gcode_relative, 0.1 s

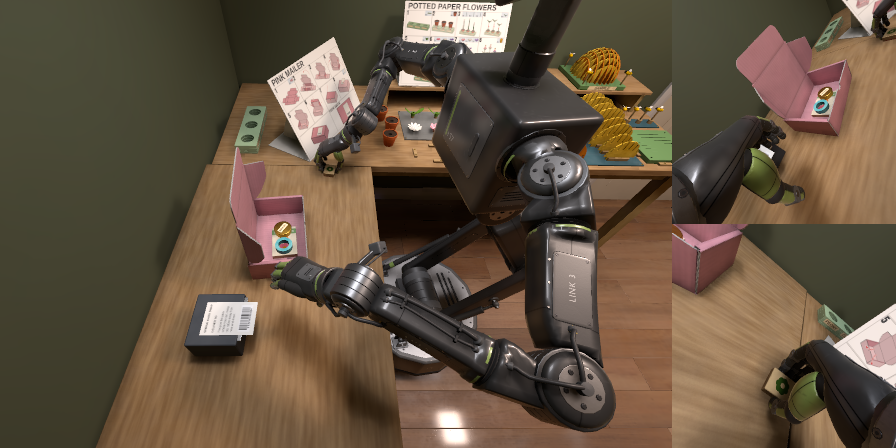R 366 -291 795, 2 -1 -100, 97 -25 2, 33, tips 15 19 124, 21 67 126, 4 67 125, -12 66 122, -28 63 109. L 486 231 925, 11 -12 -99, -69 71 -16, 77, tips 15 -1 124, 21 -93 125, 4 -93 125, -13 -93 122, -27 -94 107. Base. Camera 476 556 1533, -11 -63 -77, -99 14 2

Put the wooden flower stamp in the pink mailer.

T1 G91 G1 X0.3 Y-0.2 Z10.3 A0.0 B0.0 C0.0 S18.5
T2 G91 G1 X0.5 Y-0.3 Z-0.2 A0.0 B0.0 C0.0 S77.4
